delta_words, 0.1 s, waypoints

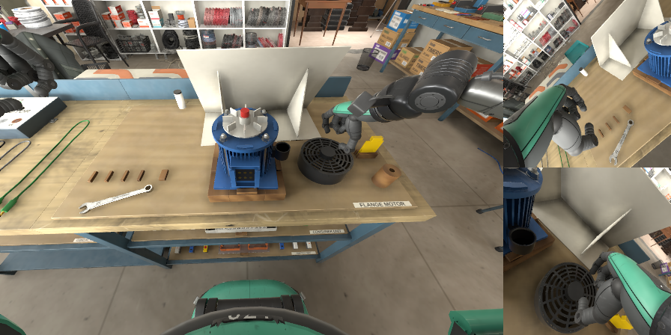R 217 301 332, 0 100 0, -29 0 96, 30, tips 16 16 107, 16 78 108, 6 43 74, -10 40 66, -21 39 60. L -321 138 228, 0 100 0, -16 0 -99, 13, tips 17 -27 106, 18 -67 108, 6 -43 74, -10 -40 66, -22 -39 59. Base. Head -2 43. Camera 410, 0 78 63, 100 -1 0

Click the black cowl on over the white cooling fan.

R up 1 tipaway 0 open 1t500500500i500499500m500500500r500500500l500500500 L left 9 up 1 near 2 tipaway 0 open 1t500500500i500500500m500500499r500500500l500500500 B501501500
